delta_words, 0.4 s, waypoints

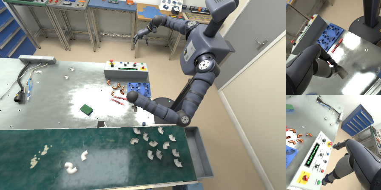R 61 616 954, 1 100 0, -100 1 2, 96, tips 15 -12 123, 24 101 126, 6 106 126, -10 40 66, -21 39 60. L 44 790 430, -5 98 -19, -25 -19 -95, 0, tips 15 -37 125, 17 -49 125, 7 -44 69, -10 -41 61, -21 -40 55. Base. Camera 1011, 11 83 55, 99 -13 0

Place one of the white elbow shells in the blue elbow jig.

R right 0 tipaway 0t500500500i500504498m500499500r500500500l500500500 L left 7 away 121 tipaway 1 cw 24t501494498i500502499m500500500r500500500l500500500 B500500500
